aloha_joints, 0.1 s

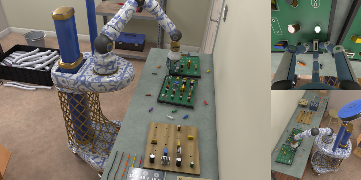R joints -60 47 -39 105 43 41 113, 466 239 38, 4 1 -100, -43 -90 -3, 20, tips 0 -18 146, 16 9 146, -15 8 146. Torso joints 538. Base. Camera 517 -1204 940, -17 78 -61, 98 22 0
[-1.047, 0.826, -0.680, 1.827, 0.758, 0.722, 1.969, 0.14, 0.000, -0.018, 0.146, 0.016, 0.009, 0.146, -0.015, 0.008, 0.146, 0.538, 0.000, 0.000, 0.000]

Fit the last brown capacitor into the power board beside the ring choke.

[-1.052, 0.819, -0.684, 1.830, 0.754, 0.725, 1.973, 0.15, 0.000, -0.018, 0.146, 0.015, 0.008, 0.146, -0.016, 0.009, 0.146, 0.538, 0.000, 0.000, 0.000]
